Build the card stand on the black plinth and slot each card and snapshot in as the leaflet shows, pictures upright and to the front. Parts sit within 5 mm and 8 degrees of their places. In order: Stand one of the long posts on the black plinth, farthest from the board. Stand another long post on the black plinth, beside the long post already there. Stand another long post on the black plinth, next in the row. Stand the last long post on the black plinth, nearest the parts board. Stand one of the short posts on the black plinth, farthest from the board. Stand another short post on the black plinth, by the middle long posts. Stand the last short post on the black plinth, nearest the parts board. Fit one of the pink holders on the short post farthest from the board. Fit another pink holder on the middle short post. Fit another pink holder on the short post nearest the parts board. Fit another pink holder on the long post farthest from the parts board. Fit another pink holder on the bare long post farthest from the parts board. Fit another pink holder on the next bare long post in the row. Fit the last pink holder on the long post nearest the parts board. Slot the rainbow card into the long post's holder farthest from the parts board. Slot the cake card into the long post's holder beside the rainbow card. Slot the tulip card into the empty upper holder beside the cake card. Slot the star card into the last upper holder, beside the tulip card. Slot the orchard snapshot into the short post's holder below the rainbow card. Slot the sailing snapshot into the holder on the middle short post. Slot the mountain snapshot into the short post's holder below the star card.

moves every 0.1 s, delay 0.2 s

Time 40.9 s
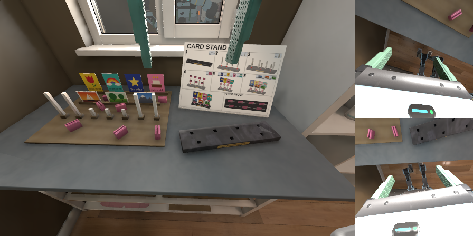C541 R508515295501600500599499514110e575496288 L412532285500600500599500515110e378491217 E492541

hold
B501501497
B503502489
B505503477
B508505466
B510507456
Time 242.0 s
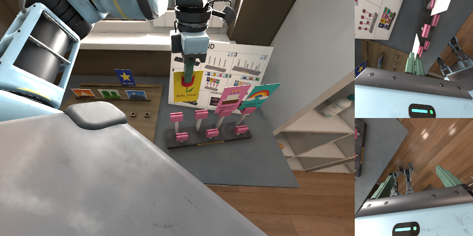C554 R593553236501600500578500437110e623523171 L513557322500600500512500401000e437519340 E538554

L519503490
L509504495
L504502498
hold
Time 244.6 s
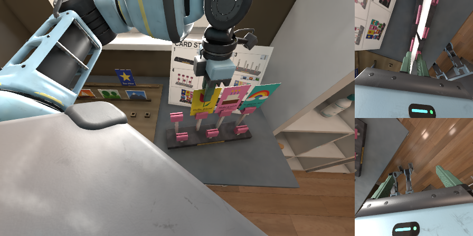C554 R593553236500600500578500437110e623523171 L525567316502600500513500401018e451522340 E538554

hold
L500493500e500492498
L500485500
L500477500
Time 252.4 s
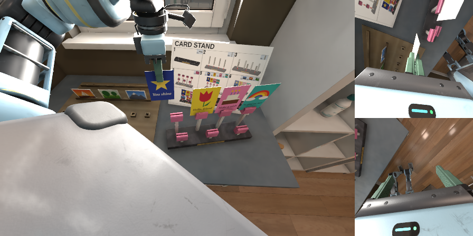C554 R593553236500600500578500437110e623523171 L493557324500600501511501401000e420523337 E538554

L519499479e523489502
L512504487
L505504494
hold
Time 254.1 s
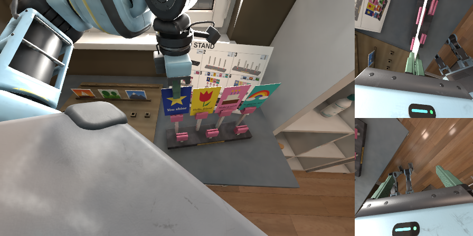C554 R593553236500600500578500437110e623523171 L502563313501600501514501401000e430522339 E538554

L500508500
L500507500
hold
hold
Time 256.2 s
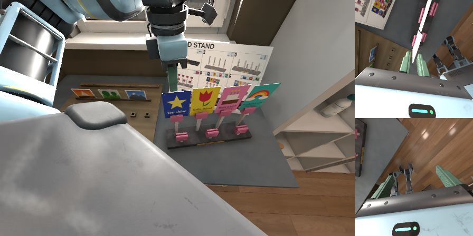C554 R593553236500600501578500437110e623523171 L498554315504600501521500402018e427519338 E538554

L455505524502482496500
L455510524502482496518
L455513524502482496500
L456515524503482496523
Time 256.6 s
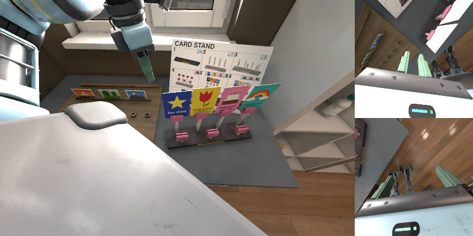C554 R593553236500600501578500437110e623523170 L480554325509599505546500411030e406525332 E538554

L457517524503482497500
L457519524503482497524
L457521524504482497500
Re500500501 L458523523504482497523e472520464
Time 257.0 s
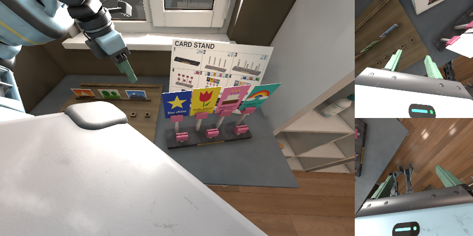C554 R593553236500600501578500437110e623523170 L461561336513598512568500427067e386535319 E538554

L459524523504482498500
L460525523504482498517
L460528522504481498500
L460529522505481498500e486511468
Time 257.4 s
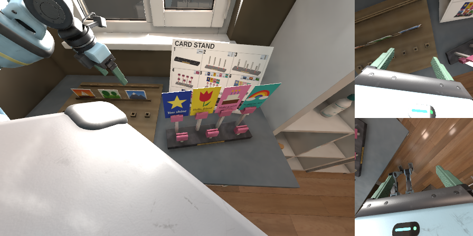C554 R593553236500600500578500437110e623523170 L441572348512597522587500451110e370545300 E538554

L461530522505482499500e490510474
L464532522505482499500e492506478
L468532520505483499500e494504482
L473529517505485499500e496505486
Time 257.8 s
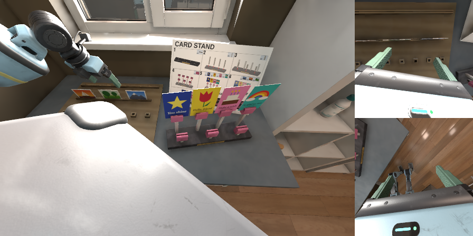C554 R593553236500600500578500437110e623523170 L426584357508595530596500474110e366548290 E538554

L482524512503489500500
L491517508502493500500
L497509505501496500500
L499503502
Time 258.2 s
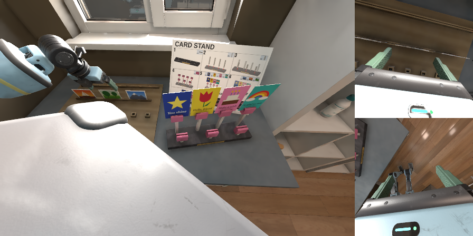C554 R593553236500600501578500437110e623523171 L416596363502593536600500493110e364550284 E538554

hold
hold
hold
L500507502503500500500
L500514505504500500500
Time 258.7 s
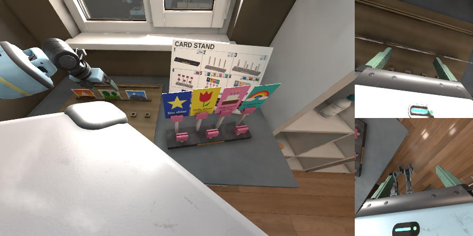C554 R593553236500600500578500437110e623523171 L415597364502593537600500495110e364550284 E538554

L500519508503500500500
L500521510
L500520509e503502508
L500516507
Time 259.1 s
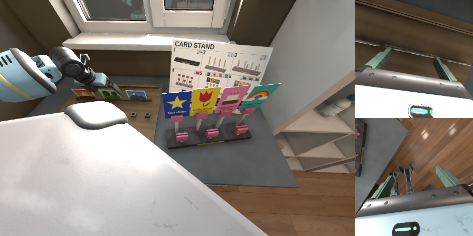C554 R593553236500600500578500437110e623523171 L415605367502591541600500495110e365549285 E538554

L500511505
L500507503
hold
hold
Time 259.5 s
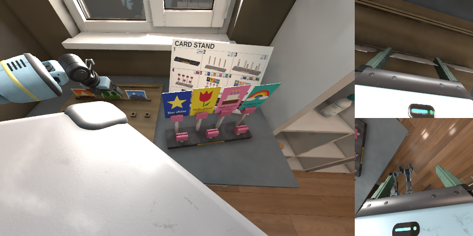C554 R593553236500600500578500437110e623523170 L415610369502591541600500495110e365549287 E538554

L500500500500500500496
hold
L500500500500500500496
hold
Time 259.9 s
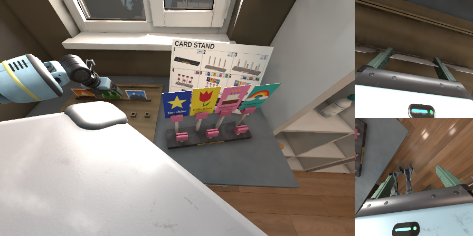C554 R593553236500600500578500437110e623523171 L415610370502591541600500495106e365549288 E538554

L500500500500500500496
hold
L500500500500500500496
hold
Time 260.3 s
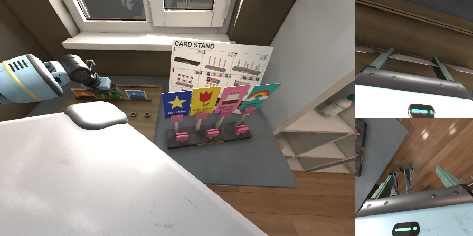C554 R593553236500600500578500437110e623523171 L415610370502591541600500495100e365549288 E538554

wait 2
L500492500
L500482500
L500470500
L500460499e500502499
L500453499e501501502
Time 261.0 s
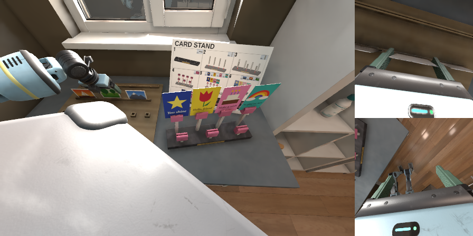C554 R593553236500600500578500437110e623523171 L415605370502591541600500495100e365549287 E538554

L500452500e501500504
L501459500e503499508
L502467498
L508471491499499500500
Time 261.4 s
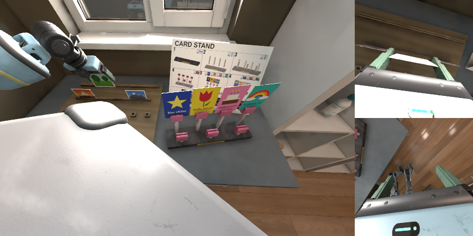C554 R593553236500600500578500437110e623523171 L415585370502591542600500495100e365549288 E538554

L515470483
L523468478500498500500
L530467474500498500500e508496519
L535469473499498500500
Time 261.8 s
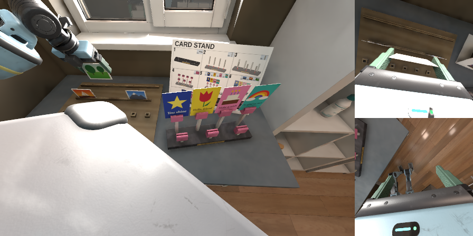C554 R593553236500600500578500437110e623523171 L421570363501591541600500497100e367547292 E538554

L537471473499498500500
L539474473499497500500
L541476473499497500500
L543478474499498500500
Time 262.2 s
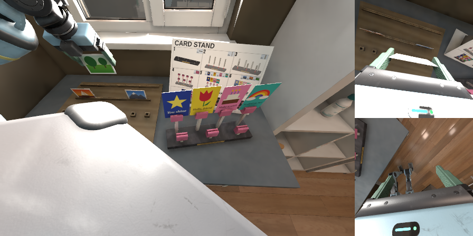C554 R593552236500600500578500437110e623523171 L435557352500591541600500500100e371544300 E538554

L543481476499498500500
Re499500500 L538486480e530475530
L531489484499499500500e525475521
L527490486499498500500e523474516
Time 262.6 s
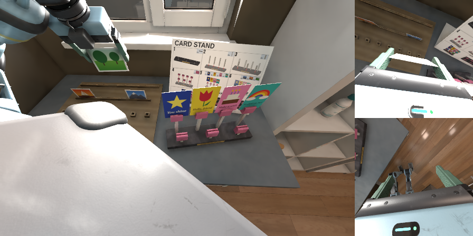C554 R593553236500600500578500437110e623523171 L452549341498592540600500504100e383535316 E538554

L532491484e528474518
L541490481500498500500
L547490479500498500500
L550491479499498499500
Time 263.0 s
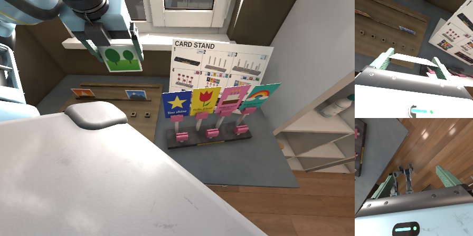C554 R593553236501600500578500437110e623524171 L466545334497592539600500506100e395524325 E538554

L550493480499498499500
L550495481499498500500e553469506
L550498481500498500500e551470501
L551500482500498499500
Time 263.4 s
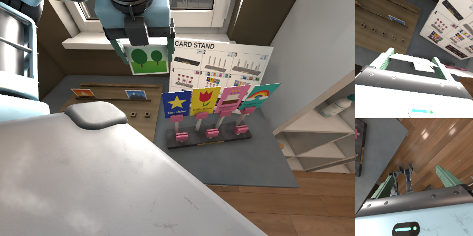C554 R593553236501600500578500437110e623523171 L490541324495593538599501510100e423507333 E538554

L551503484500498499500
L552506485
L552508486
L552511488e550496491
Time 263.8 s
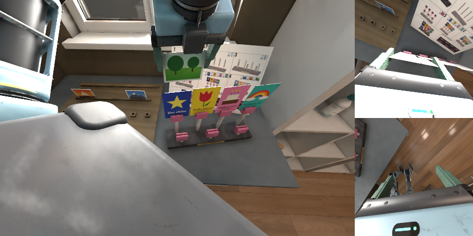C554 R593553236501600500578500437110e623523171 L510542317494592538599500514100e442501332 E538554

L551514490e548499489
L550518491e546505489
L549522493e544509488
L547525495
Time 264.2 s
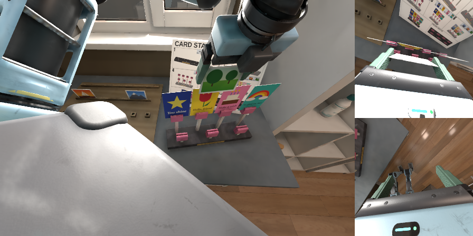C554 R593553236501600500578500437110e623524171 L532548311494593537599501513100e465499329 E538554

L545529498
L542534501
L538539504
L534542506500500499500
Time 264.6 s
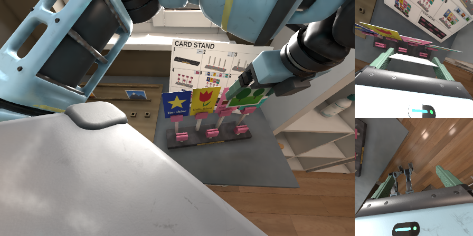C554 R593553236501600500578500437110e623523171 L552559308494593537599501513100e484504323 E538554

L527543508e523525493
L519543510e515524497
L512537510e510520499
L505526508
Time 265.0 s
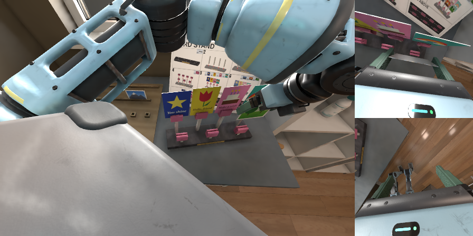C554 R593553236500600500578500437110e623523171 L566577310494593537599500514100e496515319 E538554

L502515505
L500507502
L500503501
hold
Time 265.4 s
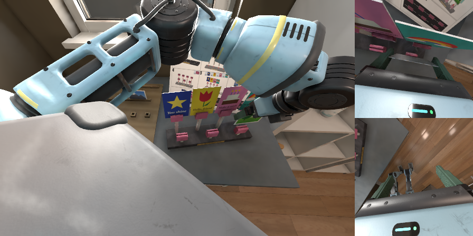C554 R593553236500600500578500437110e623523171 L568588313495593537599500513100e499522318 E538554

hold
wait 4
L499508499500499500500
L499516498
L500516498
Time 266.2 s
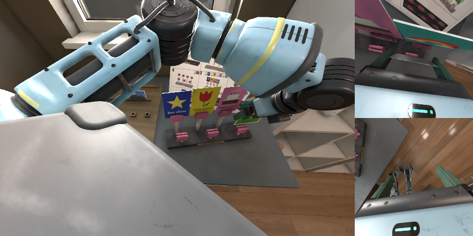C554 R593553236500600500578500437110e623523171 L568588313495593537599500513100e499523319 E538554

L500510499
L500507499
L500506500
L500507500
